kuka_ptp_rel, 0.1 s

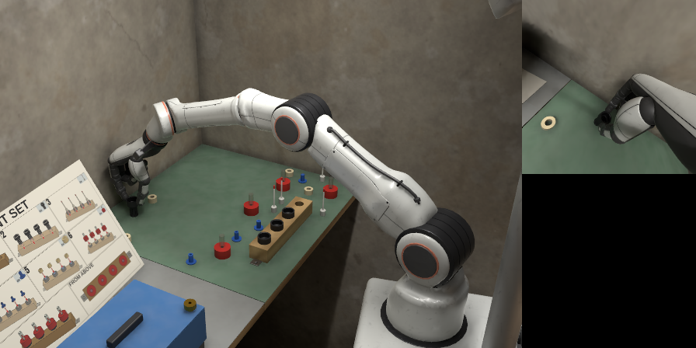R joints 24 56 54 2 39 -28, 852 -300 60, 1 0 -100, 97 -23 1, 16, tips 21 40 177, 22 92 179, 9 62 106, -14 57 94, -30 55 84. Torso joints 568. Base. Camera 115 1012 959, 24 -84 -49, -96 -27 -1

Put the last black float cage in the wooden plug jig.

PTP_REL {A1 0.00, A2 -0.09, A3 0.02, A4 -0.05, A5 0.06, A6 0.02}
GRIP(0.2)
SET_thumb({thumb_x 1.1, thumb_y 2.6, thumb_z -0.7})
SET_index({index_x 1.0, index_y -3.7, index_z -1.6})
SET_middle({middle_x 0.0, middle_y 0.0, middle_z -2.0})
SET_ring({ring_x 0.0, ring_y 1.0, ring_z -2.0})
SET_little({little_x 0.2, little_y 0.5, little_z -1.7})
